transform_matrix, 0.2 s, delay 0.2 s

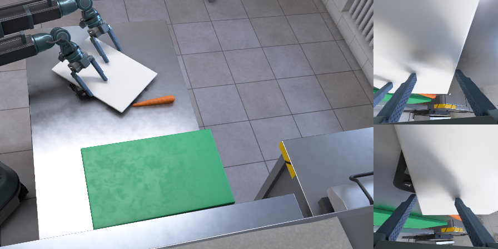R 547 490 43, 64 5 -76, 3 100 8, 80. L 494 663 42, 64 -6 -76, -1 100 -9, 80. Camera 1275 -403 1473, -20 54 -82, 85 51 13
right matrix: -0.765 0.026 0.643 0.547 0.073 0.996 0.047 0.490 -0.640 0.083 -0.764 0.043; gripper: 0.080
left matrix: -0.766 -0.010 0.643 0.494 -0.063 0.996 -0.059 0.663 -0.640 -0.086 -0.764 0.042; gripper: 0.080

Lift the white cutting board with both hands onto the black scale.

right matrix: -0.770 0.010 0.638 0.542 0.083 0.993 0.085 0.504 -0.632 0.119 -0.766 0.035
left matrix: -0.762 0.020 0.647 0.498 -0.060 0.993 -0.101 0.649 -0.645 -0.115 -0.755 0.038
